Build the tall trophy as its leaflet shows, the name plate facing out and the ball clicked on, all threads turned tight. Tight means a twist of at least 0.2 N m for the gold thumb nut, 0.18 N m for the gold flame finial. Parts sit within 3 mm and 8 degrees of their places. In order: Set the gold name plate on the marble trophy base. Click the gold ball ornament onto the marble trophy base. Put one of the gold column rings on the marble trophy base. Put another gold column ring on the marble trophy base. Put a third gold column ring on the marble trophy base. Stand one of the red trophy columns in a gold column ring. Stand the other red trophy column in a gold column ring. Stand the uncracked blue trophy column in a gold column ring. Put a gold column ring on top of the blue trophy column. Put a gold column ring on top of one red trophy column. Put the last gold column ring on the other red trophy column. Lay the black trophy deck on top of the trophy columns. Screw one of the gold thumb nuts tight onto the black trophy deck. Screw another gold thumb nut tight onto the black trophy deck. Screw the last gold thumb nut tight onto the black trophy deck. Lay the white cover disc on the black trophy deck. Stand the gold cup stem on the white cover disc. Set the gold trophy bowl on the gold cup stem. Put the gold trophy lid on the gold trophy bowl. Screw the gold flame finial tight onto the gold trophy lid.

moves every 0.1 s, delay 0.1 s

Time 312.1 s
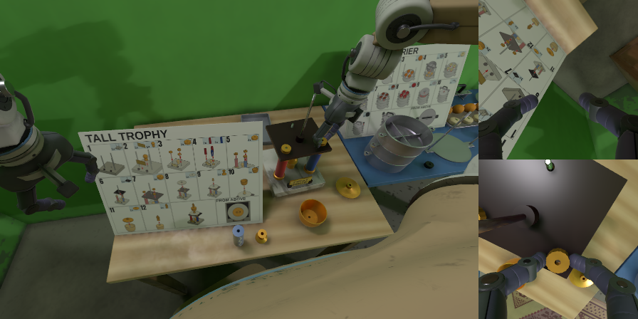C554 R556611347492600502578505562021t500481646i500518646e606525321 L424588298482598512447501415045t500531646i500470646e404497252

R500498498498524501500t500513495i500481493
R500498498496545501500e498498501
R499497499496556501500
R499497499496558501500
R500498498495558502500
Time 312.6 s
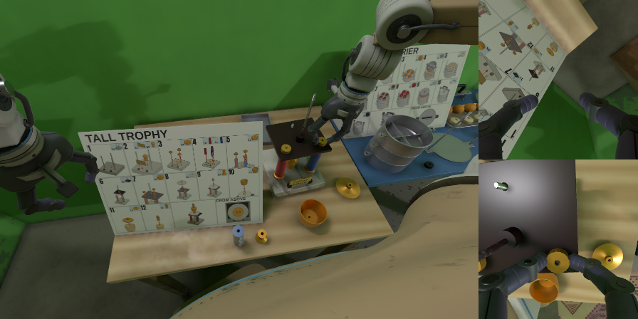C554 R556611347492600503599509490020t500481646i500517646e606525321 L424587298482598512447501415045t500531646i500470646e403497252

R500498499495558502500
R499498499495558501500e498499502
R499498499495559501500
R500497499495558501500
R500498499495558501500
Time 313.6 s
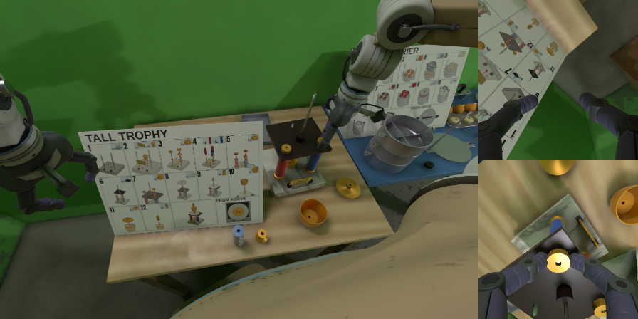C554 R556611347491600503438496421020t500482645i500518647e607527320 L424587298482598512447501415045t500531646i500470646e404497252

R500498498495558501500
R500497498495559501500
R500498498495558502500
R499498499495558502500t500511496i500480491
R499498499494558502500e497499502
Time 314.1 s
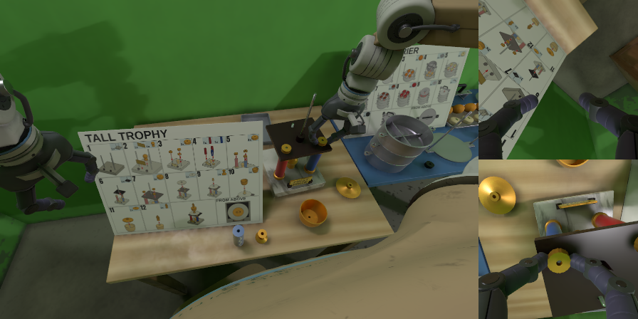C554 R556610347492600503402491516020t500482645i500518647e607527321 L424587298482598512447501415045t500531646i500470646e404497252

R499498499495558502500
R500498499496555501500
R500498498497536501500
hold
hold
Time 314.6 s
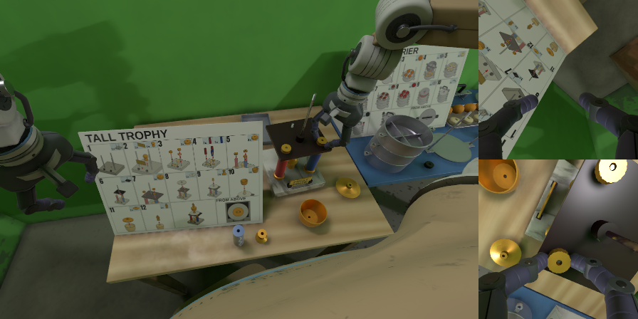C554 R556611347492600502439493579020t500482645i500518647e607528321 L424587298482598512447501415045t500531646i500470646e404497252

hold
R500497499t500505498i500489496
Rt500499500i500499500
Rt500498500i500502500
Rt500497500i500503500
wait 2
R499498498i500502499
Rt500499501
R499498499501488500500
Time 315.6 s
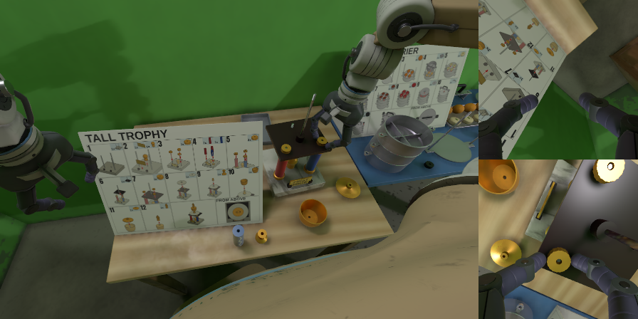C554 R556610347491600502438493578028t500478645i500522646e607528321 L424587298482598512447501415045t500531646i500470646e404497252

R500499499503465499500t500499501
R500499498505448499500e497496501
R500498498506442499500
R500498499506441499500t500499500
R500498499505442498500
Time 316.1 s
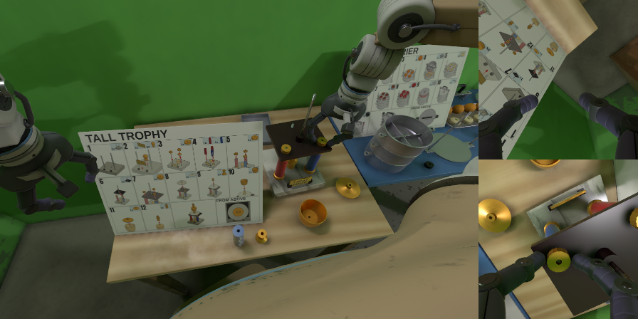C554 R556610348491600503400491503029t500477646i500523646e607527320 L424588298482598512447501415045t500531646i500470646e404497252

R499498498505443498500
R499498498505442498500
R500498498506441499500e498495500
R500498499505442499500
R499498499505443499500
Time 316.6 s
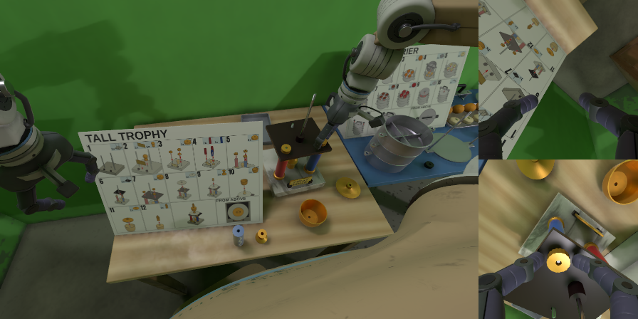C554 R556610347491600502449497414030t500476646i500523646e607526321 L424587298482598512447501415045t500531646i500470646e404497252

R500499498505442498500
R500499498506442498500
R499498499506442499500
R499498499505443499500e499497501
R500498498505442499500
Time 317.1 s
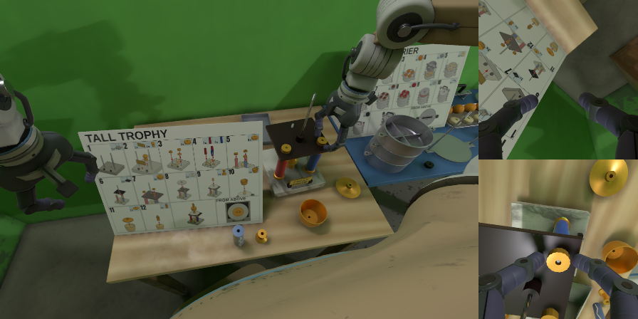C554 R556610347491600502550506414030t500476646i500523646e607526321 L424587298482598512447501415045t500531646i500470646e404497252

R500498498506441499500
R500499498506442499500
R500499499505442498500e497495502
R500498499505442498500
R499498499505441499500
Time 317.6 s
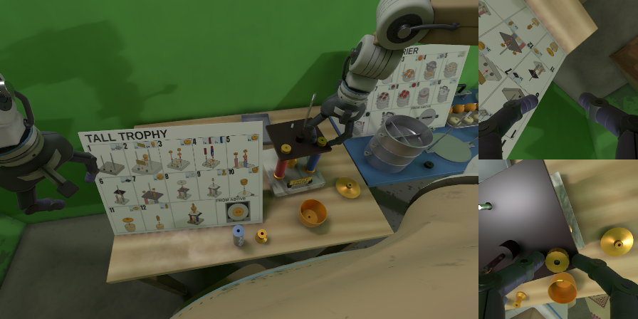C554 R556610348492600502600508503030t500476646i500523646e606524321 L424587298482598512447501415045t500531646i500470646e404497252

R500499498505441499500
R500499498504456499500
R500499498502478500500
R499498499501494500500
R499498499
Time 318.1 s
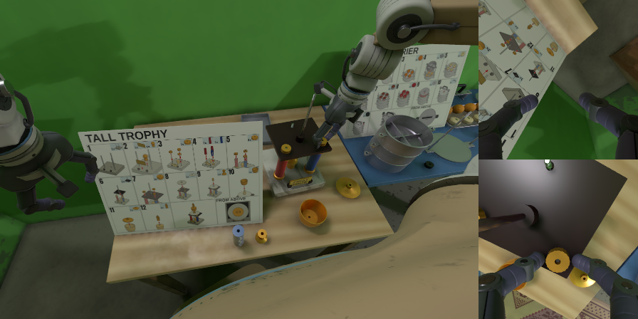C554 R556611347491600502578505562030t500476646i500523646e606525321 L424587298482598512447501415045t500531646i500470646e404497252

hold
Rt500505500i500496500
hold
Rt500505500i500496500
Rt500501500i500496500
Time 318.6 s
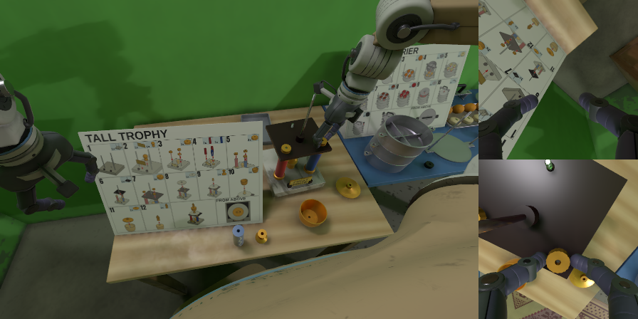C554 R556610347491600502579505562023t500480646i500520647e606525321 L424587298482598512447501415045t500531646i500470646e404497252

Rt500504499i500496499
Rt500509497i500489496
Rt500514495i500483493
Rt500514494i500482493
R500498499499512500500t500514494i500482493
R500498499497535501500e498497501
R500498499496552501500
R500498498495558501500
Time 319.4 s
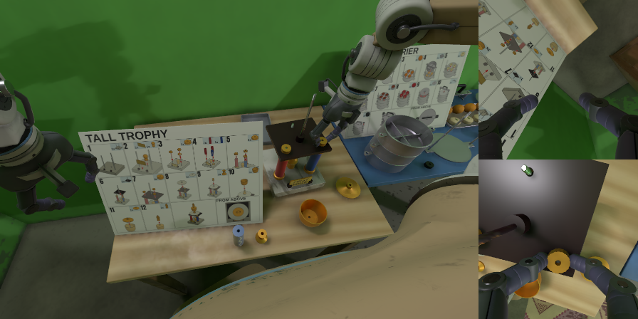C554 R556611348491600502597508522020t500482646i500518646e606524321 L424588298482598512447501415045t500531646i500470646e404497252

R500498498495558501500
R500498499495559501500
R500498499495558501500e500500501
R500498498495558502500
R500498498496558501500
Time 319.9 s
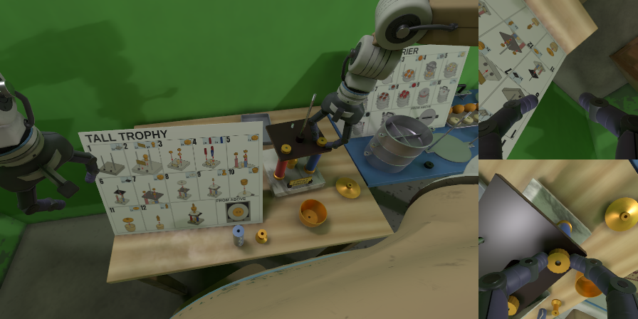C554 R556611347491600502566507425020t500482646i500518646e607526321 L424588298482598512447501415045t500531646i500470646e404497252

R500498498495558501500e499499501
R500498498495558501500
R500498498495558501500
R500498498495558501500
R500498498495559502500
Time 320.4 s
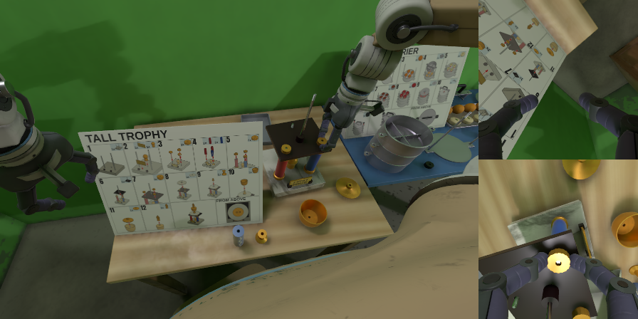C554 R556611347492600502466500406020t500482646i500518646e607527321 L424588298482598512447501415045t500531646i500470646e404497252

R499498498495558502500e498500501
R499498498495557501500
R499498498495558501500
R499498498495558502500
R499497499495558502500e498499501
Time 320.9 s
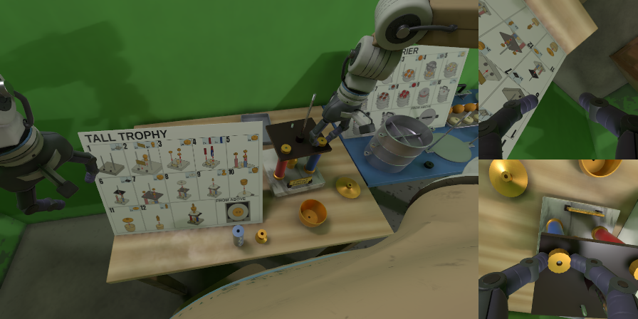C554 R556611347492600503401492485020t500483645i500519646e607527321 L424587298482598512447501415045t500531646i500470646e403497252

R499498499495557502500
R499498499495558502500
R499497499495558502500
R499498499496546501500t500512496i500480492
R499498499499522501500
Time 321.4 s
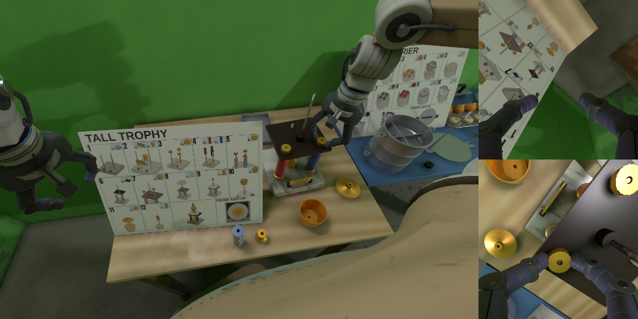C554 R556611347492600502434493575020t500483645i500519646e606528321 L424587298482598512447501415045t500531646i500470646e403497252

R499497499500506501500
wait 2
Rt500506498i500490497
Rt500501500i500501500
R500497499501500500500t500498500i500502500
Rt500497500i500503500
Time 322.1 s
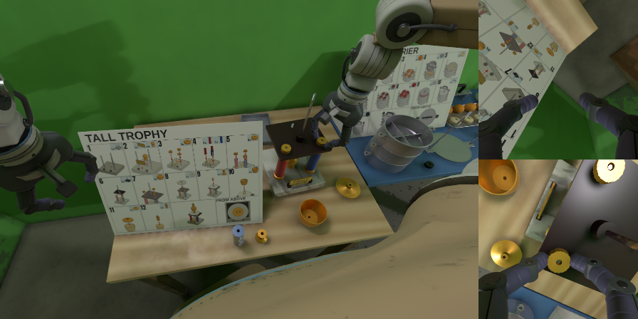C554 R556610347491600502439493579022t500481646i500520647e607528321 L424587298482598512447501415045t500531646i500470646e403497252

hold
hold
hold
Rt500499500
R499499498501487500500e498496501
R499499498503465499500t500499500i500501500
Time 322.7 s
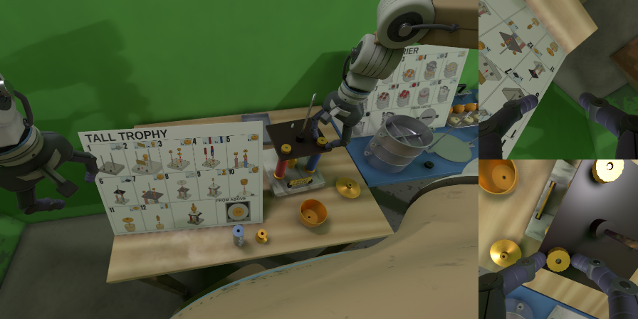C554 R556610347491600502433492574027t500478646i500522647e607527321 L424587298482598512447501415045t500531646i500470646e404497252

R500498499505448498500t500499500
R500498499505442498500
R500498499505442499500
R500498498505443499500e497497501
R500498498505442499500
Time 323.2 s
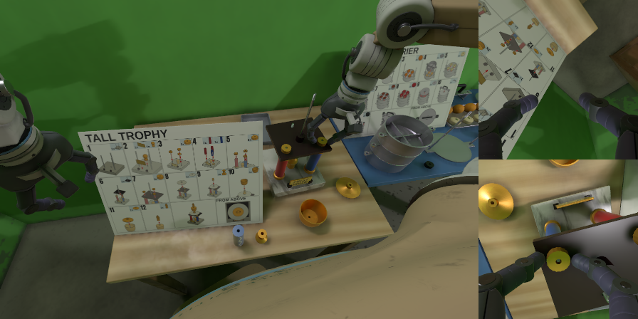C554 R556610347491600502402492482029t500477646i500523647e607527321 L424587298482598512447501415045t500531646i500470646e404497252

R499498499506442498500
R499499499506442498500
R500498498505441498500e499495501
R500498498505441499500
R499498499505442499500
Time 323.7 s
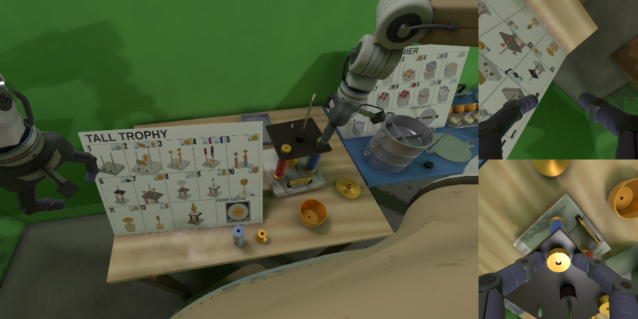C554 R556610347491600502468499405029t500477646i500523647e607526321 L424588298482598512447501415045t500531646i500470646e404497252

R500499499505442498500
R500498498505443498500
R499498498505442499500e498497501
R499498498505441499500
R500498499506442499500
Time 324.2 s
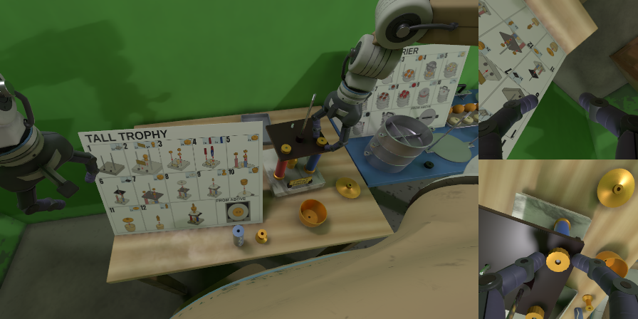C554 R556610347492600502568507427029t500477646i500523647e606525321 L424588298482598512447501415045t500531646i500470646e404497252

R500498499506442499500
R500499499505443499500e498497501
R500499498505442499500
R499498498505443499500
R500499498505443499500
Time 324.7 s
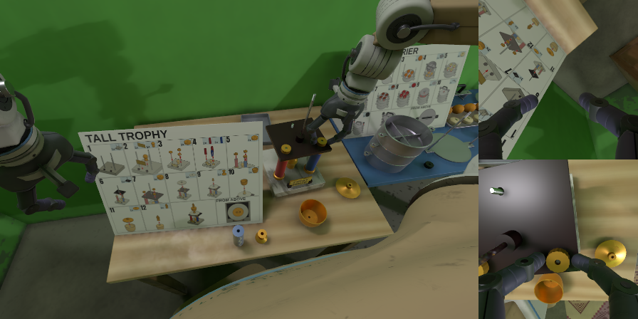C554 R556611347491600502597508525029t500477646i500523647e607525321 L424588298482598512447501415045t500531646i500470646e404497252

R500499499504455499500e498496501
R500499499502478499500
R499498499501493500500
hold
hold
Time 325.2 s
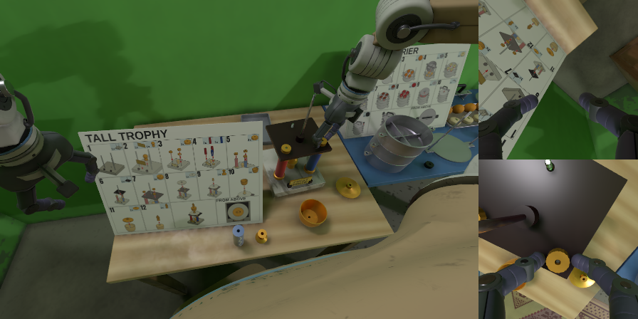C554 R556610347491600502578505562029t500477646i500523647e606524321 L424587298482598512447501415045t500531646i500470646e404497252

hold
Rt500505500i500495500
hold
Rt500505500i500495500
Rt500502499i500496498
Rt500507497i500488495
Rt500512495i500482492
R500499498499513500500i500482493
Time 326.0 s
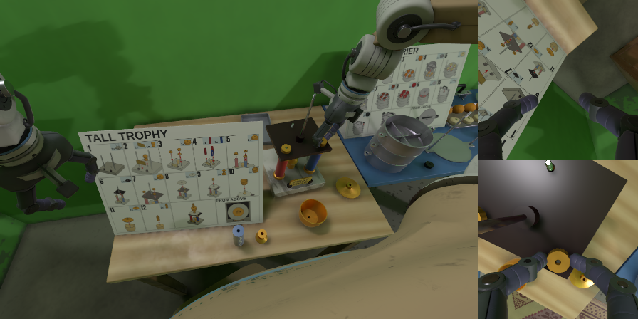C554 R556610347491600502578506562022t500481646i500519646e606524321 L424587298482598512447501415045t500531646i500470646e404497252

R500498498497535500500t500513495i500482493
R500498498496552501500
R500498498495558501500
R500498498495559501500
R500498498495559501500e499498501
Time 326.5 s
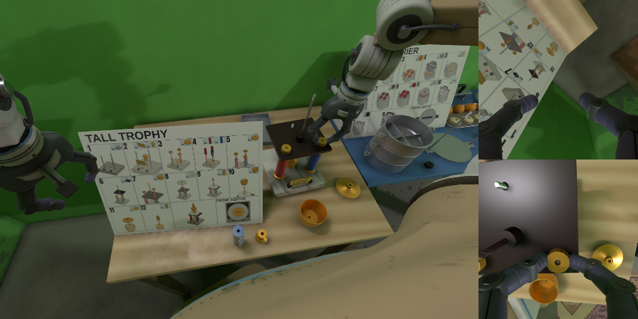C554 R556611347492600502599509491020t500481646i500518646e606525321 L424587298482598512447501415045t500531646i500470646e404497252

R499498498495558502500
R499498499495557502500
R499498499495558501500
R499498499495559501500
R499498499495559501500e497499502
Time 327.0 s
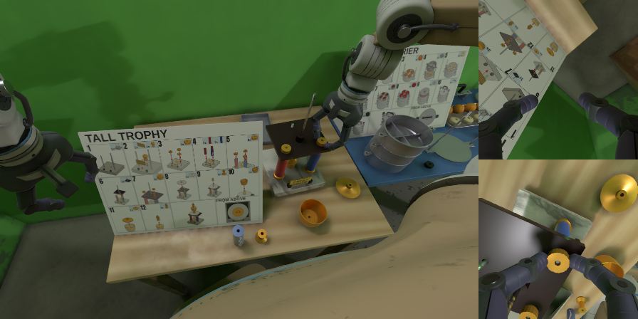C554 R556611347491600502539505408020t500481645i500518646e606526321 L424587298482598512447501415045t500531646i500470646e403497252

R500498498495558501500
R500498498495557501500
R500498498495558501500
R499498499495557501500e498500502
R499498499495559501500
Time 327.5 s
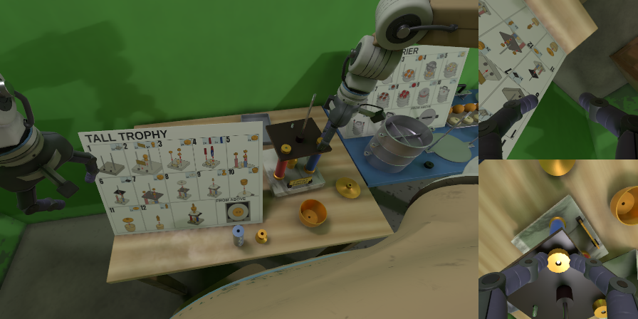C554 R556611347492600502438497422020t500482645i500518646e607527321 L424588298482598512447501415045t500531646i500470646e403497252

R499498499495558502500
R499498498495557502500e500500500
R499498498495557502500
R499498499495558501500
R499498499495558501500
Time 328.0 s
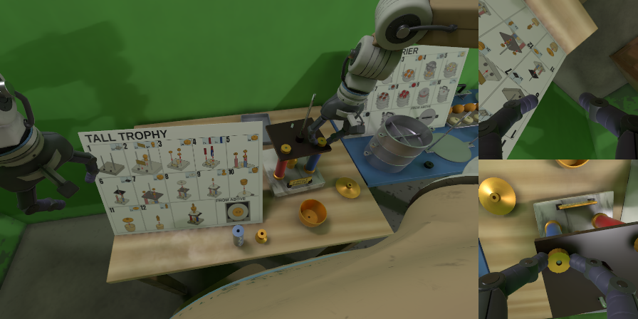C554 R556611347492600502402491516020t500482645i500518646e606527321 L424588298482598512447501415045t500531646i500470646e403497252

R499498499495559502500e500499500
R500498499497546502500
R500497499499524501500
hold
hold
